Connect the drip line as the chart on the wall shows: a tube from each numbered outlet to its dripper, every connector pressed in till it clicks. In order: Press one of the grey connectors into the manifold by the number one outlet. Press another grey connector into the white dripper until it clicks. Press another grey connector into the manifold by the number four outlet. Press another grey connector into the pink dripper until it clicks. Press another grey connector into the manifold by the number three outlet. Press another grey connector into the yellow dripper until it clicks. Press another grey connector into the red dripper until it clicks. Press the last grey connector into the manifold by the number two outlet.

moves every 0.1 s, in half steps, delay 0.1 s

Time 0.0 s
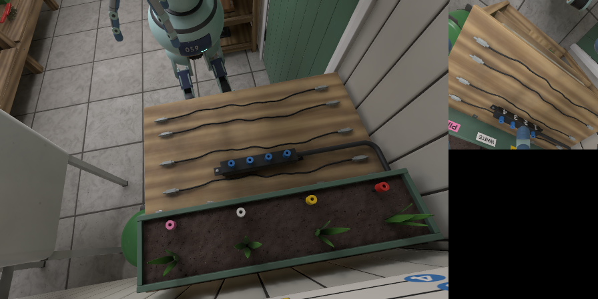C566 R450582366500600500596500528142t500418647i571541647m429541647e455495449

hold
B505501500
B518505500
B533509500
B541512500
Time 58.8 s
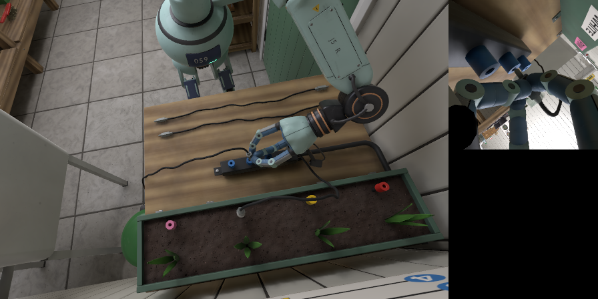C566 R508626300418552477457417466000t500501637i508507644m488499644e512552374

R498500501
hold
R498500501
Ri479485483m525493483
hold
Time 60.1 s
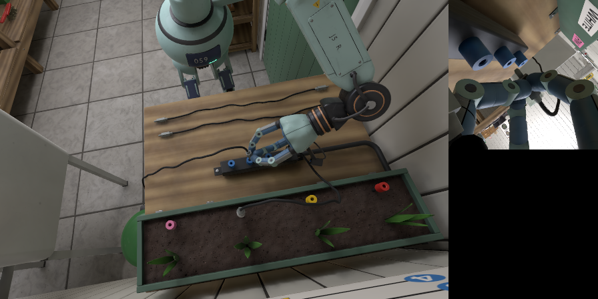C566 R508624300418552477457416466000t500501637i508507644m489499645e511551374

hold
Ri487490491m516498490
Rt500497502i489492492m515499492
Rt500489507i502500502m501507502
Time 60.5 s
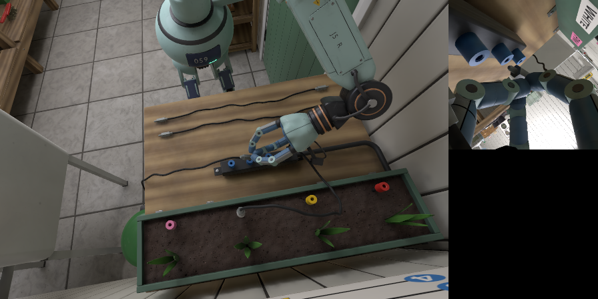C566 R508623300417551477458416466000t500500639i508506644m489499644e511551374

Rt500492506i498497499m506504499
Rt500498502i490493493m515499493
Rt500494504i500500501m501503501
Rt500500501i497498499m505499498
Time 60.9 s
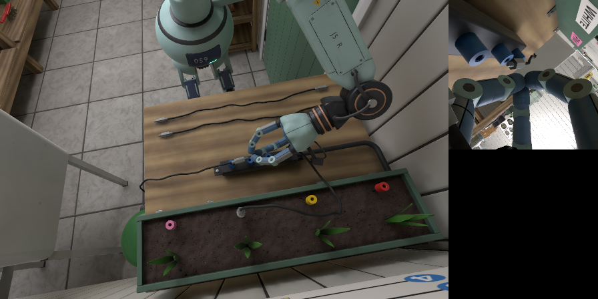C566 R508623300417551476458416466000t500493644i507504644m492503645e511551374

Rt500505498i491495495m511495494
Rt500498501i502501501m499502501
Rm497502502
Rt500495502i504502502m496503502
R499492510t500485501i513508501m487508501
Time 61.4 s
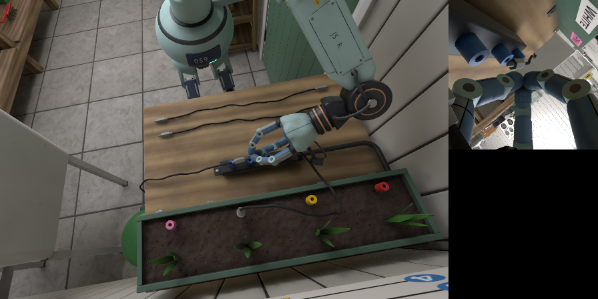C566 R508623300417551476458416466003t500491646i508505645m492504646e511551374

R501482525t500485501i513508501m486508501
R498468543t500488500m489506500
R491456559i506503500m494503500
R482450560502498480500
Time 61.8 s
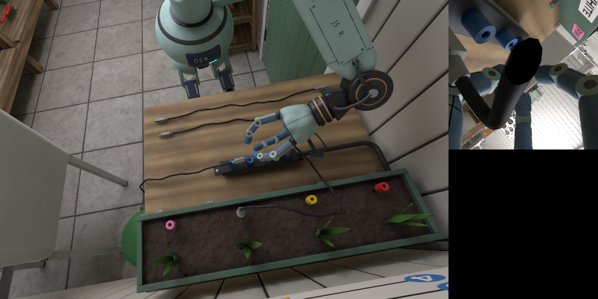C566 R508620305418551476458416466031t500476647i520512647m480512647e510544377

R471454550506496452500
R459460536507496433500
R456468524507496426500
R453476512509494425500
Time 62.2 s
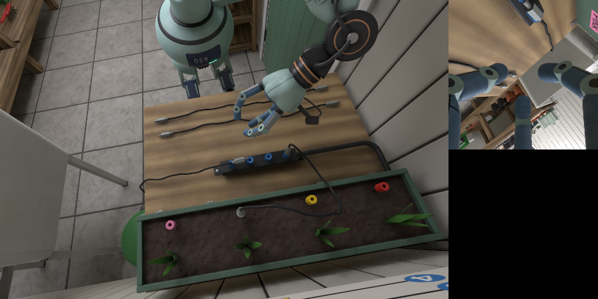C566 R502611316437574476436433462036t500474647i522513646m477513647e495520390

R452484498509492425500
R453494488509494425500
R454500481509494425500
R458508472509492425500
